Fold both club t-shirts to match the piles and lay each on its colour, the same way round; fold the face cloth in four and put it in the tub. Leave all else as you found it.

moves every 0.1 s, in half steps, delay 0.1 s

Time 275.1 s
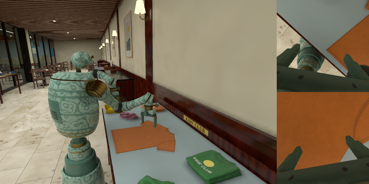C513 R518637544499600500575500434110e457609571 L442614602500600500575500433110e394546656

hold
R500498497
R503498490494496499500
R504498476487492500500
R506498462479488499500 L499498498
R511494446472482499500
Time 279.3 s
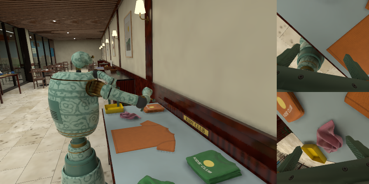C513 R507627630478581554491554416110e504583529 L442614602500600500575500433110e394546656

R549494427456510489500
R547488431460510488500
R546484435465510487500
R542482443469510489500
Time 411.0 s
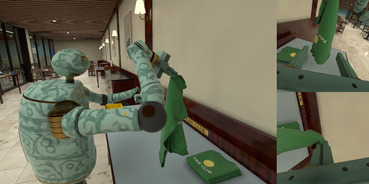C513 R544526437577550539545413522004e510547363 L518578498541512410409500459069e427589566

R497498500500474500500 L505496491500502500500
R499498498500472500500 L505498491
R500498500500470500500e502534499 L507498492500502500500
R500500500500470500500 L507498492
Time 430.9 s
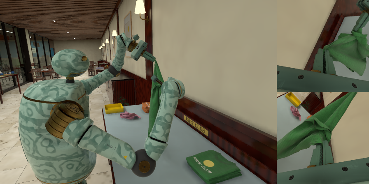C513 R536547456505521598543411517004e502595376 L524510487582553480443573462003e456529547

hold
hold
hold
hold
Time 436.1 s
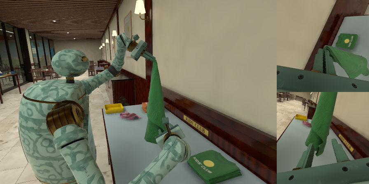C513 R531588427498511599588453507044e472616349 L524510487582553480443573462003e456529547

R499506496500502520500
R499506496500502520500
R498506497500502520500
R498504497499502518500
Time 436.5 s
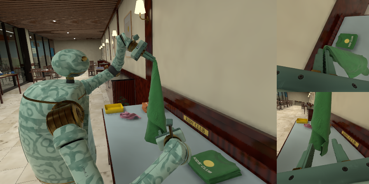C513 R531589426498511599594468505044e472615347 L524510487582553480443573462003e456529547

R499502498501502517500e499500498
R499502498501502517500
R499502498499502516500
R499502498499500516500
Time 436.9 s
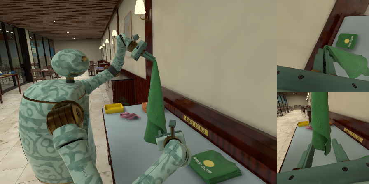C513 R531590426498510599598481504044e471615346 L524510487582553480443573462003e456529547

R499500498501500514500
R499500498500502513500
R499500498500502513500
R500500500499502511500
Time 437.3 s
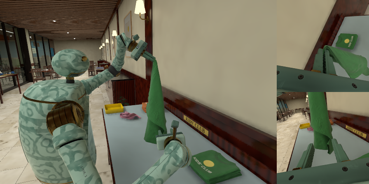C513 R531591425498510599600491503044e471614344 L524510487582553480443573462003e456529547

R500500500500500510500
R497500500500500510500
hold
hold
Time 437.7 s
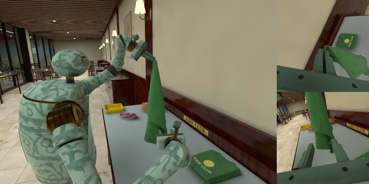C513 R531591425498510599600499502044e471613343 L524510487582553480443573462003e456529547

R500498500
hold
hold
hold
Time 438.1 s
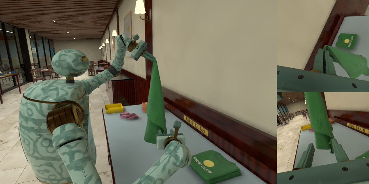C513 R531591425498510599600500502044e471613343 L524510487582553480443573462003e456529547

hold
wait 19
R500500500e495498504 L500500500e503502500
Re492494506 Le501500502
Re490488507 Le498496504
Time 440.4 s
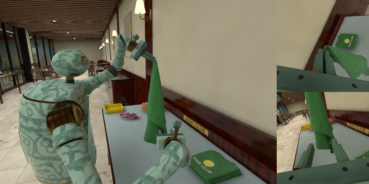C513 R531591425498510599600500502044e471613344 L524510487582553480443573462003e456529547

R497502500e489486506 Le496494505
Re488482507 Le495494506
Re486478508 L500502500e495492506
R500500500e487474510 Le493490508
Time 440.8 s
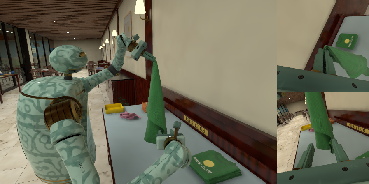C513 R531591425498510599600500502044e469610345 L524510487582553480444573462003e456528548

Re486472511 Le492490509
Re486470511 Le490488507
Re486468511 L497500500e492488506
Re487468513 Le492488506
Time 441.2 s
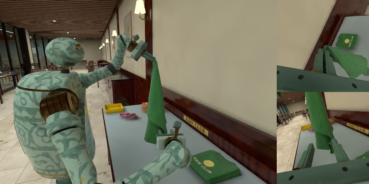C513 R531591425498510599600500502044e466604347 L524510487582553480444573462003e454526550

Re487468513 Le492488506
Re489468511 Le491488505
Re490468513 Le491488505
Re491466512 Le491486505
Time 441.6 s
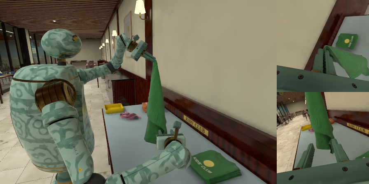C513 R531591425498510599600500502044e464597350 L524510488582553480444573462003e452523551

R500498500e491466512 Le491486505
Re493466513 Le491488505
Re493464513 Le491488505
Re494464512 Le490486503
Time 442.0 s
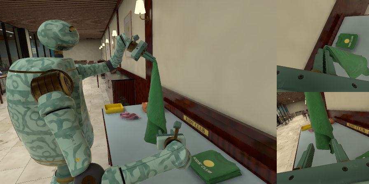C513 R531591425498510599600500502044e462590353 L524510487582553480444573462003e450521552

Re496470511 Le492488503
Re498478507 L497498500e496492501
R500498500e498484504 Le497494500
R500496500e498488504 Le497494500
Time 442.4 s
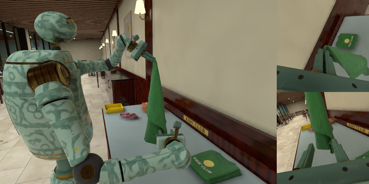C513 R531591425498510599600500502044e461583355 L524510487582553480444573462003e448518553

Re498490504
L500496500502500499500
hold
hold
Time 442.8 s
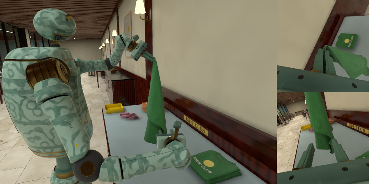C513 R531591425498510599600500502044e461581356 L524510487582553480444573462003e448518553

L497498500
L497498500
hold
hold
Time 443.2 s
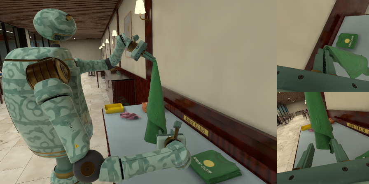C513 R531591425498510599600500502044e461582356 L524510487583553481444574462003e448517553

hold
L500498500502504503500
L497498500505508504500
L497498500508510504500
L497498500508510504500
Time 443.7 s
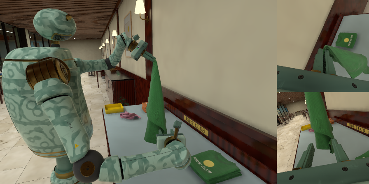C513 R531591425498510599600500502044e461581356 L524510487581555479442573465003e448517553

L497498500509510505500
L497498500509512505500
L499500498509514505500
L499498498510514507500
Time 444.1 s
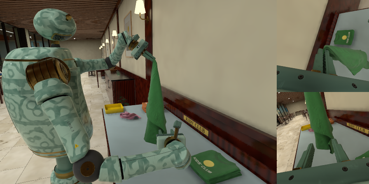C513 R531591425498510599600500502044e461581356 L524510487577559477437573475003e448515552

L497498500512514506500
L497498500512514506500
L497500500513516507500
L497500500513516507500
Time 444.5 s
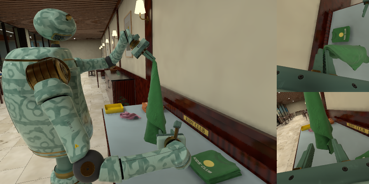C513 R531591425498510599600500502044e461582356 L524510487572565474431572488003e449513552

L497498500513516507500
L497498500515516509500
L497498500515518509500
L497498500515520509500
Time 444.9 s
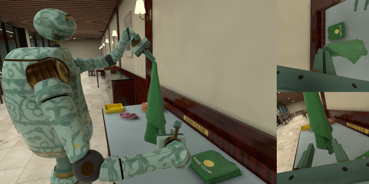C513 R531591425498510599600500502044e461581356 L523510487564571473427568504003e450510550

L497498500517520509500
L497500500517520509500
L499500498517520509500
L497500500517520509500
